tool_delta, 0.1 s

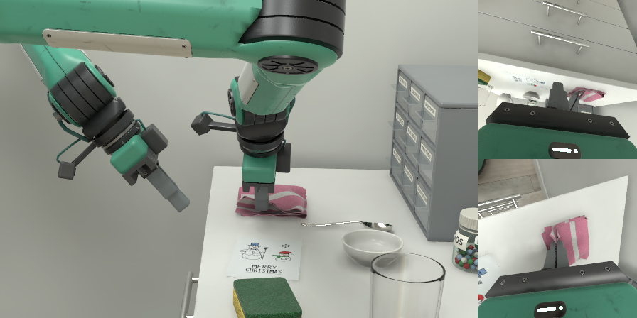R 46 417 1196, 6 89 45, 9 -45 89, 2. L -79 389 1105, 65 76 3, -5 0 100, 0. Camera 440, 1 28 96, 100 -2 0

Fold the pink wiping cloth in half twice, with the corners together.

R500499502500500500498 L500500500500500500501
